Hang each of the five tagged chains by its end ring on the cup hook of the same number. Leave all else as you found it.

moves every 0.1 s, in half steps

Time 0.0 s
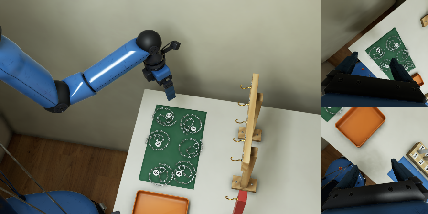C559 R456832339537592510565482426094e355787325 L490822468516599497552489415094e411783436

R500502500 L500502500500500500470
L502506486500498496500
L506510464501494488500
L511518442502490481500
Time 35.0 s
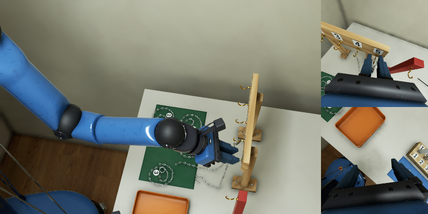C559 R456832339537592510565482426094e355787325 L541791389577564502502500400019e424778412

L500512500500500500506
hold
hold
hold
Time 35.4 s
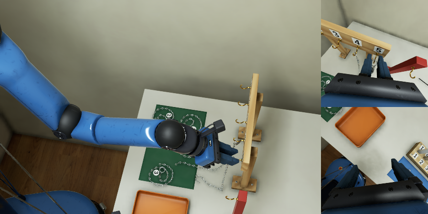C559 R457832339537592511565482426094e355787325 L541793389577564502502500400019e423779412

hold
L500502500
hold
hold
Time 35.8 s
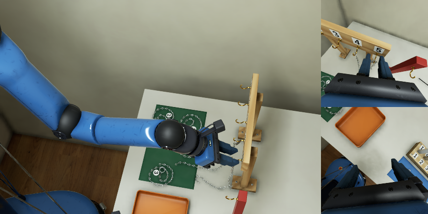C559 R456832339537592510565482426094e355787325 L541793389577564502502500400025e423779412

hold
hold
hold
hold
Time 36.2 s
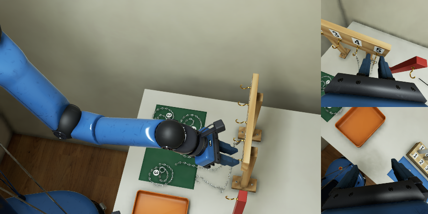C559 R457832339537592511565482426094e355787325 L541793389577564502502500400025e423779412

hold
hold
hold
hold
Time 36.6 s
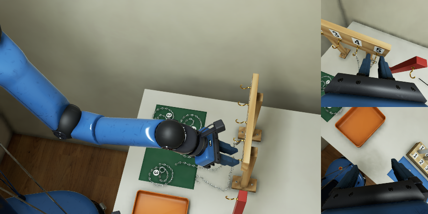C559 R457832339537592510565482426094e355787325 L541793389577564502502500400025e423779412

hold
hold
hold
hold
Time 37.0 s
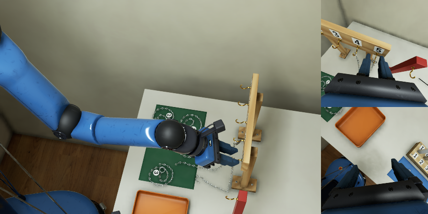C559 R456832339537592510565482426094e355787325 L541793389577564502502500400025e423779412

hold
hold
hold
hold
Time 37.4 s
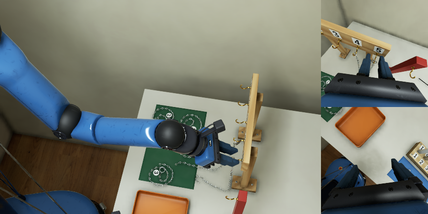C559 R457832339537592511565482426094e355787325 L541793389577564502502500400025e423779412

hold
hold
hold
hold
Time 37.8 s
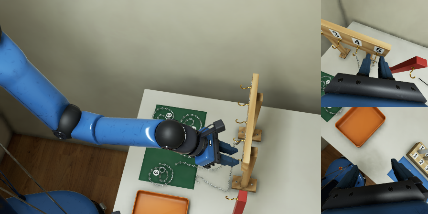C559 R457832339537592511565482426094e355787325 L541793389577564502502500400025e423779412

hold
hold
hold
hold
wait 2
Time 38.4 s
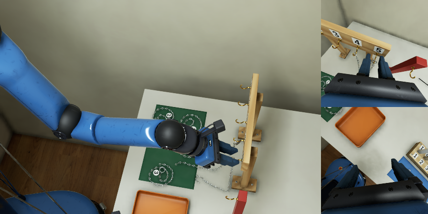C559 R457832339537592510565482426094e355787325 L541793389577564502502500400025e423779412

hold
hold
L477496502
L452494505500500500539
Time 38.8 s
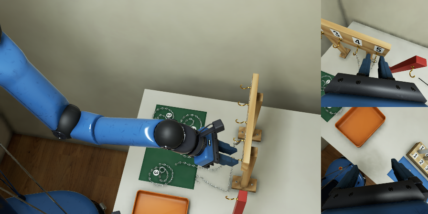C559 R457832339537592511565482426094e355787325 L540793389577564502502500400025e422779412

L438508509500498500500
R498500501 L433524513501494502500
L431548519499490503500
L429570524499488503500
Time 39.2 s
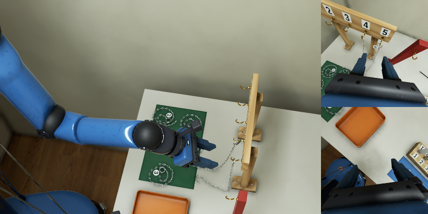C559 R456832339537592511565482426094e355787325 L524798392576565504506500400052e409784416

L429578524499488503500
L428578525500488504500
L428578525502486504500
L428578525501486502500
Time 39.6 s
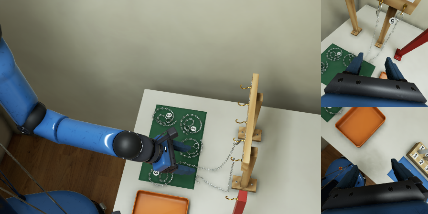C559 R457832339537592511565482426094e355787325 L508815397573567512516500401064e392787421

L428578525499486503500
L428578525499488503500
L431574523499488503500
L437566520499488503500
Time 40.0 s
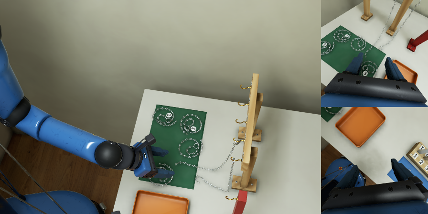C559 R456832339537592511565482426094e355787325 L492832402571568519526500403064e380787428

L454550515499492503500
L471532509499494503500
L483520506
L490512502
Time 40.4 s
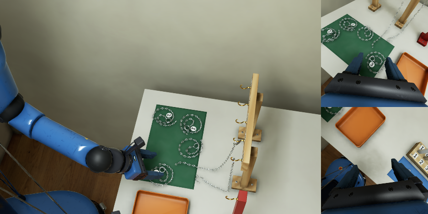C559 R456832339537592510565482426094e355787325 L485840405569569522530500405064e375786430

hold
hold
L500502500
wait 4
L503504501503502501497
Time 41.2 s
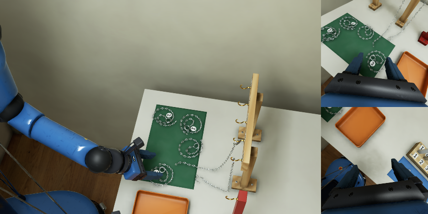C559 R456832339537592510565482426094e355787325 L484840405568570522530500405064e375786431

L508508503503504501500
L511510504503506501500
L510510502504508500497
L508510503504508500500
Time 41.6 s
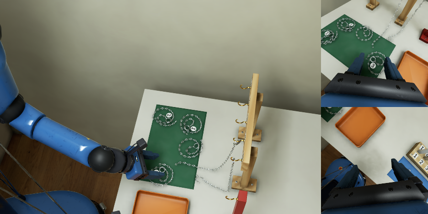C559 R457832339537592510565482426094e355787325 L486842405569569520525503403058e376786430

L508510503504506500497
L508510503504506500500
L510510502503506501497
L510510502503506503500
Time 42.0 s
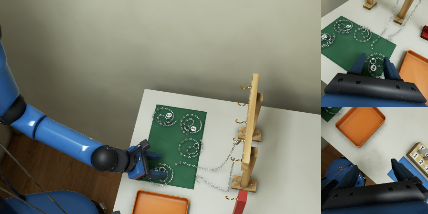C559 R456832339537592510565482426094e355787325 L488844406570569519521506402052e377786429

L508510503504506500497
L508512503504506500500
L508512503504506500497
L507514501503506501500
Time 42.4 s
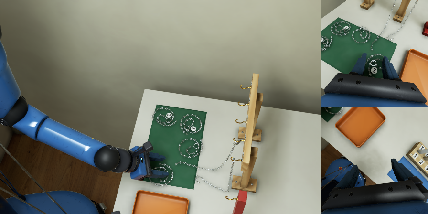C559 R456832339537592510565482426094e355787325 L490847407570569518516510402046e378787428

L505518502503506501497
L504522500
L502522499500502500497
L500512500500500500500
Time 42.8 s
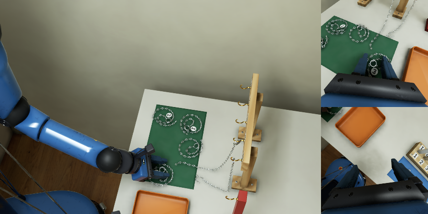C559 R456832339537592510565482426094e355787325 L491850407570569517513510401040e379787427

L498506501500500500497
hold
L498506501501500502497
hold
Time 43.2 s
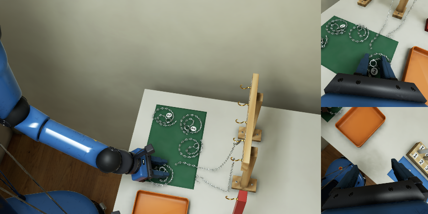C559 R456832339537592511565482426094e355787325 L491850407570569517513511401034e380787427

L499506503501500502497
hold
L499504503500500500497
hold
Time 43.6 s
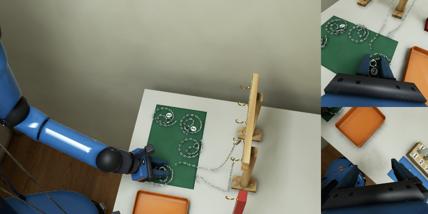C559 R456832339537592511565482426094e355787325 L491850406571569517513510401028e379787427

L499504503501498502497
hold
L501504502500500500497
hold
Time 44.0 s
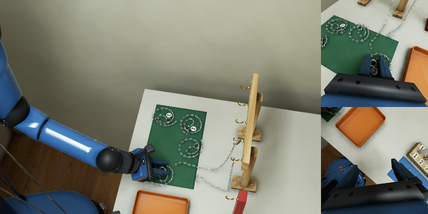C559 R456832339537592511565482426094e355787325 L491850407570569517513510401023e379787427

L501504502500500500497
hold
L500504500
hold
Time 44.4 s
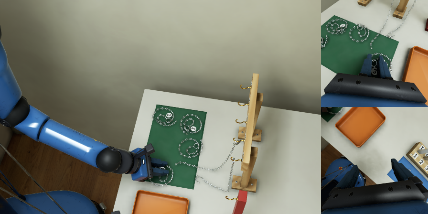C559 R456832339537592510565482426094e355787325 L491851407570569517514510401020e379787427

L500504500500500500497
hold
hold
L500492500496496500500
L501478502490490498500
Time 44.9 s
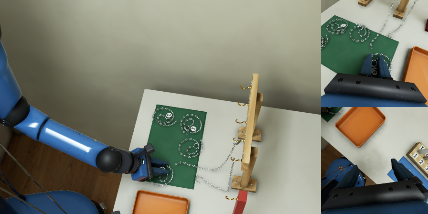C559 R456832339537592510565482426094e355787325 L491850407570569517514510402019e379787427

L502464504488488497500
L503456503489490496500
L510440502494494496500
L515424504497498497500
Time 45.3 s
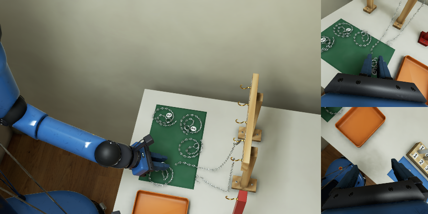C559 R456832339537592511565482426094e355787325 L492839407571569517522501402019e377787428

L520412506498502496500
L523408507500502496500
L523404507502502495500
L522402505502504495500
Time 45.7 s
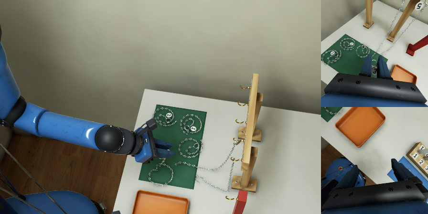C559 R457832339537592511565482426094e355787325 L497818409573566516521500402019e379787427

L525402506500504496500
L528404509500504496500
L535408510502504495500
L545414512502504495500
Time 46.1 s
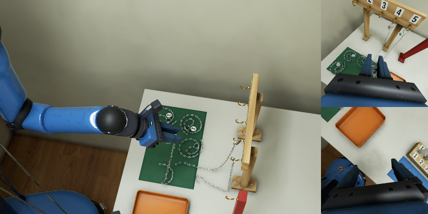C559 R456832339537592511565482426094e355787325 L503796411576564513517500401019e386787424

L560426516501504493500
L575442520502504490500
L586470524502504490500
L593496525500502491500
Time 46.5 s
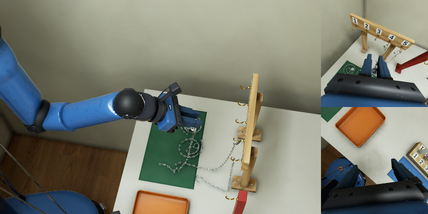C559 R456832339537592511565482426094e355787325 L519784415580559512514501401019e402786421

L591512524500502491500
L581516522501502493500
L559514517501502493500
L535510510
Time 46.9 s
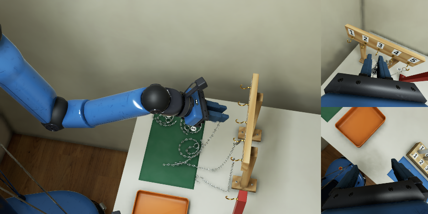C559 R457832339537592510565482426094e355787325 L537786420583554511512500401019e413783421

L517508503
L507504501
L503504501
hold
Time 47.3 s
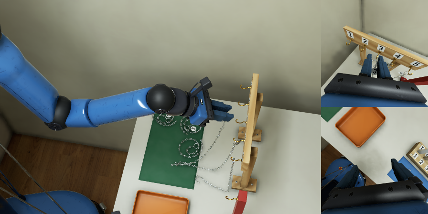C559 R456832339537592511565482426094e355787325 L539787421584554511512500401019e415782421

hold
hold
hold
hold
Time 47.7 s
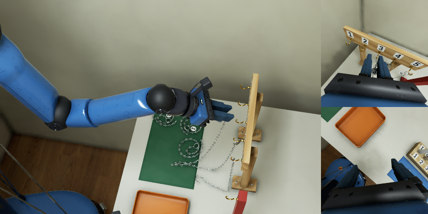C559 R457832339537592510565482426094e355787325 L540787421584554511512500401019e415782421

hold
hold
hold
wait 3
L502502499
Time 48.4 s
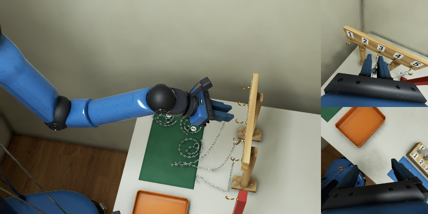C559 R457832339537592510565482426094e355787325 L539787421584554511512500401019e415782421

L514504498
L528506494499502498500
L532506492
L528506494
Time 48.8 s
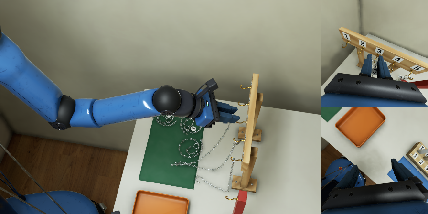C559 R456832339537592510565482426094e355787325 L544788420584553510512500401019e419781421

L516512497
L506516499
L500518500
L498518501
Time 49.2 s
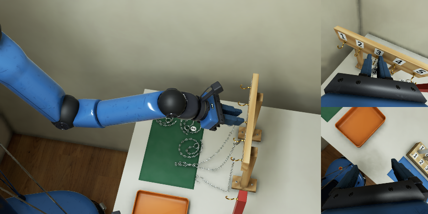C559 R457832339537592510565482426094e355787325 L547790419584553510512500401019e421781421

L498516501
L500512500500500500506
hold
hold
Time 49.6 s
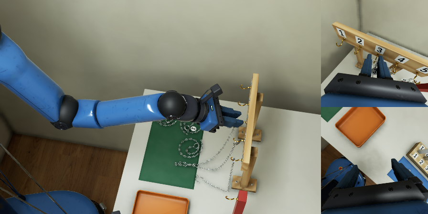C559 R457832339537592510565482426094e355787325 L547793419584553510511500401019e420781421

hold
hold
L500502500
hold
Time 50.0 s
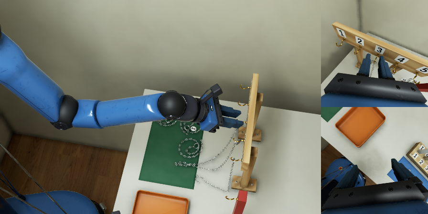C559 R456832339537592510565482426094e355787325 L547793419584553510511500401025e420781421

hold
hold
hold
hold
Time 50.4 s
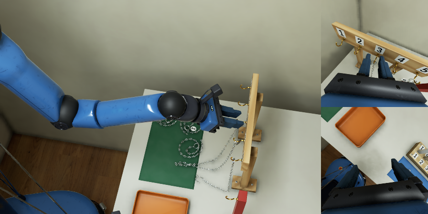C559 R457832339537592510565482426094e355787325 L547793419584553510511500401025e420781421

hold
hold
hold
hold
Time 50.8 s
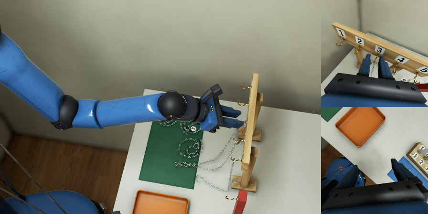C559 R457832339537592510565482426094e355787325 L547793419584553510511500401025e420781421

hold
hold
hold
hold
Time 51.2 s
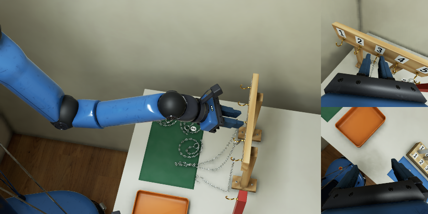C559 R457832339537592510565482426094e355787325 L547793419584553510511500401025e420781421

hold
hold
hold
hold
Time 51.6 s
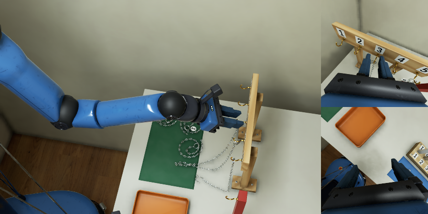C559 R457832339537592510565482426094e355787325 L547793419584553510511500401025e420781421

hold
hold
hold
hold
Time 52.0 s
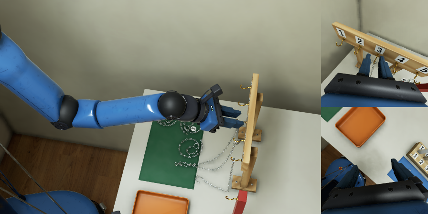C559 R457832339537592510565482426094e355787325 L547793419584553510511500401025e420781421

hold
hold
hold
hold
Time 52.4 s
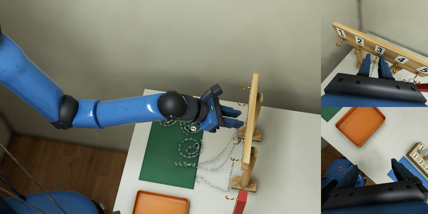C559 R457832339537592510565482426094e355787325 L547793419584553510511500401025e420781421

hold
hold
hold
hold
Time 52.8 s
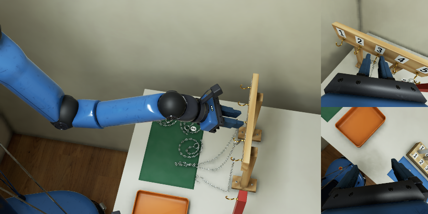C559 R457832339537592510565482426094e355787325 L547793419584553510511500401025e420781421

hold
hold
hold
hold
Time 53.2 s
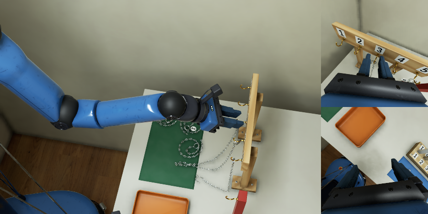C559 R457832339537592510565482426094e355787325 L547793419584553510511500401025e420781421

hold
hold
hold
hold
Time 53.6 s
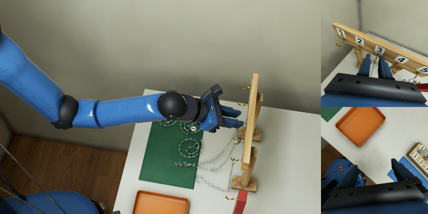C559 R457832339537592510565482426094e355787325 L547793419584553510511500401025e420781421

hold
hold
hold
L496500500
